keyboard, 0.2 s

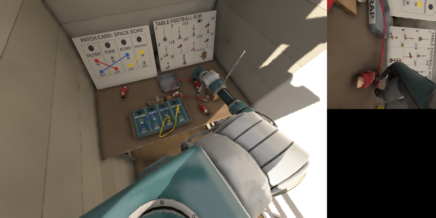R 246 635 575, 47 72 51, -75 2 66, 15, tips 15 26 125, 15 69 126, 6 44 75, -10 40 66, -21 40 59. Head -30 63. Camera 1397, 0 89 45, 100 0 0

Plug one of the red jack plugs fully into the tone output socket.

> f7 w1 x7 thumb 0 4 0 index 0 -4 0
